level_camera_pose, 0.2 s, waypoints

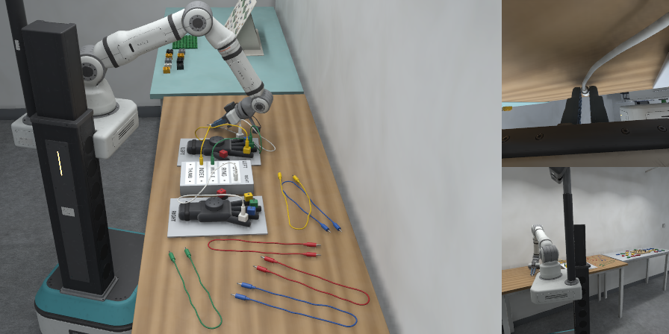R -120 1030 2061, -76 57 30, -37 0 -93, 11. Base. Camera 1051, 1 51 86, 100 -1 0
R470757765424557530463500407011 B500500500

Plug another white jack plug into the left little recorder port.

R470748765424558530463500407000
